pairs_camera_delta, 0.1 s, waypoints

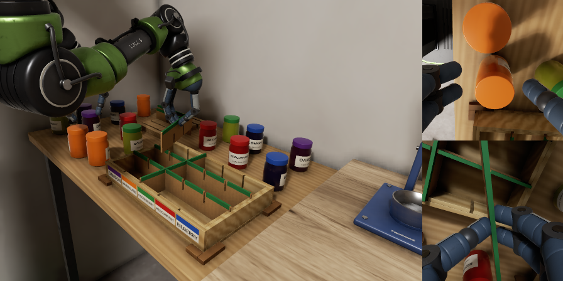R -86 -54 754, -17 89 41, -94 -28 20, 0, tips 0 -7 144, 12 7 146, -12 7 146. L -344 -76 775, -5 92 38, 69 -24 68, 56, tips 0 37 145, 12 -36 146, -12 -36 147. Base. Camera 380, 5 -92 -38

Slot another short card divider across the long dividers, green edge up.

R: position x=+29 y=+33 z=-75 rotation rx=-0.8 ry=+15.2 rz=+6.4 grip=+1 thumb thumb_x=+0 thumb_y=+24 thumb_z=-15 index index_x=+0 index_y=-21 index_z=-11 middle middle_x=+0 middle_y=-20 middle_z=-10 | L: position x=+0 y=+0 z=+0 grip=+1 thumb thumb_x=+0 thumb_y=+0 thumb_z=+0 index index_x=+0 index_y=+0 index_z=+0 middle middle_x=+0 middle_y=-1 middle_z=+0 | base forward=+0 left=+1 turn_left=+0.0
